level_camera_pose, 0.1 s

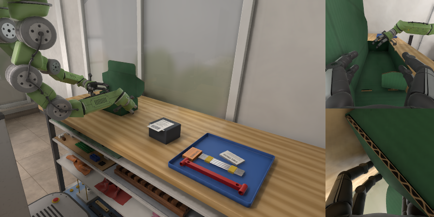R -185 468 1247, 15 52 84, -64 -60 48, 20, tips 18 -20 144, 18 16 141, -18 25 146, -18 -1 145. L -423 409 1393, 79 9 -61, -61 0 -79, 102, tips 19 59 147, 18 -58 147, -18 -61 147, -18 57 148. Base. Camera 508, 1 36 93, 100 -3 0
R454617562515552584436440548020t500500500i500500500m500500500r500500500 L394602598579509439439500421102t500500500i500500500m500500500r500500500 B500500500

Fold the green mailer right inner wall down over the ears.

R453619561512546588435437542005t501509497i500494499m500479491r500523486 L394605597578509439438499421108t500503500i500497500m500484496r500524493
